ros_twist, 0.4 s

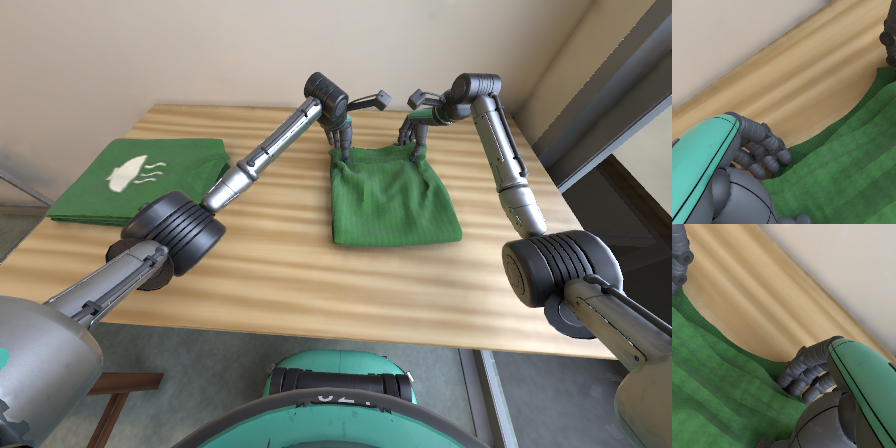R 683 -166 824, -9 10 -99, 96 27 -6, 48, tips 15 15 125, 21 78 125, 4 79 126, -12 79 122, -28 81 109. L 664 5 825, -5 -12 -99, -100 1 5, 48, tips 15 -15 124, 21 -78 125, 4 -78 125, -12 -78 122, -28 -81 109. Base. Head 3 46. Camera 158 4 1229, 55 4 -83, 5 -100 -1

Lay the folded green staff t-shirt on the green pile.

right_twist: {linear: {x: 0.001, y: -0.001, z: -0.020}, angular: {x: -0.02, y: 0.06, z: 0.00}}
right_gripper: {position: 0.049}
right_thumb: {thumb_x: 0.000, thumb_y: 0.000, thumb_z: 0.000}
right_index: {index_x: 0.000, index_y: 0.000, index_z: 0.000}
right_middle: {middle_x: 0.000, middle_y: 0.000, middle_z: 0.000}
right_ring: {ring_x: 0.000, ring_y: 0.000, ring_z: 0.000}
right_little: {little_x: 0.000, little_y: 0.000, little_z: 0.000}
left_twist: {linear: {x: 0.000, y: -0.001, z: -0.019}, angular: {x: 0.00, y: 0.06, z: 0.00}}
left_gripper: {position: 0.048}
left_thumb: {thumb_x: 0.000, thumb_y: 0.000, thumb_z: 0.000}
left_index: {index_x: 0.000, index_y: 0.000, index_z: 0.000}
left_middle: {middle_x: 0.000, middle_y: 0.000, middle_z: 0.000}
left_ring: {ring_x: 0.000, ring_y: 0.000, ring_z: 0.000}
left_little: {little_x: 0.000, little_y: 0.000, little_z: 0.000}
cmd_vel: {linear: {x: 0.000, y: 0.000}, angular: {z: 0.000}}
head: {pan: 0.00, tilt: 0.00}
